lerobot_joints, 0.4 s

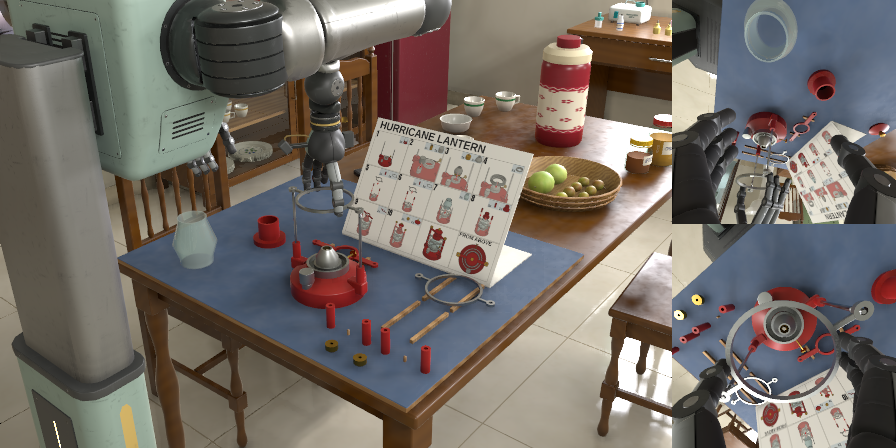R joints 93 10 -113 96 -68 2 115, 475 -12 234, -1 0 -100, 50 87 -1, 115, tips 0 -68 146, 23 63 147, 0 65 146, -23 87 141. L joints 104 74 -123 124 -50 0 -23, 430 270 268, 13 -35 -93, 94 34 0, 104, tips 0 62 145, 23 -60 146, 0 -60 146, -23 -60 146. Torso joints 887. Base. Camera -575 -951 863, 68 59 -44, 65 -76 -3
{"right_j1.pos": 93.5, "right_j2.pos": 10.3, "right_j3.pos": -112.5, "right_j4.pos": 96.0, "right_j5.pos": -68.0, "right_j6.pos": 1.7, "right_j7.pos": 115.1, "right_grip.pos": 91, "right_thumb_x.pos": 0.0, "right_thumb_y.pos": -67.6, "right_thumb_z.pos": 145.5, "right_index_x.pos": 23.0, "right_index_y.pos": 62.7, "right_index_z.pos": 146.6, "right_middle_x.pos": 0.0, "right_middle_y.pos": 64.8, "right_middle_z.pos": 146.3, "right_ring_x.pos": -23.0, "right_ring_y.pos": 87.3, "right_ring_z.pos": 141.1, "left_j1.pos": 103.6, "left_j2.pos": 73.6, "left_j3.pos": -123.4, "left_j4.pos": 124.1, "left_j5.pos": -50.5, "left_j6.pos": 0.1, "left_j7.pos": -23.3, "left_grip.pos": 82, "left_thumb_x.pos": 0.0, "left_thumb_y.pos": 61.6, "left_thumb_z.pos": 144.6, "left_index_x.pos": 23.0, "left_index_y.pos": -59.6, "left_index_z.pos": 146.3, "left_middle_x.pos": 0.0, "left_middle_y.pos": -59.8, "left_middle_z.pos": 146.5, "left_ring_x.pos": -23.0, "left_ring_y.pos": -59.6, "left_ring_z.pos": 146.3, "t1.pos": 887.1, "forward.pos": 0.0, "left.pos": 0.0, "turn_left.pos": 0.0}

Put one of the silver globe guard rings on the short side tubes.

{"right_j1.pos": 89.9, "right_j2.pos": 8.8, "right_j3.pos": -115.6, "right_j4.pos": 92.3, "right_j5.pos": -64.5, "right_j6.pos": -0.6, "right_j7.pos": 113.2, "right_grip.pos": 79, "right_thumb_x.pos": 0.0, "right_thumb_y.pos": -51.9, "right_thumb_z.pos": 148.4, "right_index_x.pos": 23.0, "right_index_y.pos": 51.5, "right_index_z.pos": 148.1, "right_middle_x.pos": 0.0, "right_middle_y.pos": 51.9, "right_middle_z.pos": 148.6, "right_ring_x.pos": -23.0, "right_ring_y.pos": 87.0, "right_ring_z.pos": 141.3, "left_j1.pos": 103.5, "left_j2.pos": 73.5, "left_j3.pos": -123.4, "left_j4.pos": 124.0, "left_j5.pos": -50.4, "left_j6.pos": 0.1, "left_j7.pos": -23.4, "left_grip.pos": 83, "left_thumb_x.pos": 0.0, "left_thumb_y.pos": 62.3, "left_thumb_z.pos": 144.6, "left_index_x.pos": 23.0, "left_index_y.pos": -59.6, "left_index_z.pos": 146.2, "left_middle_x.pos": 0.0, "left_middle_y.pos": -60.1, "left_middle_z.pos": 146.4, "left_ring_x.pos": -23.0, "left_ring_y.pos": -59.7, "left_ring_z.pos": 146.1, "t1.pos": 887.4, "forward.pos": -0.2, "left.pos": 0.0, "turn_left.pos": 0.0}
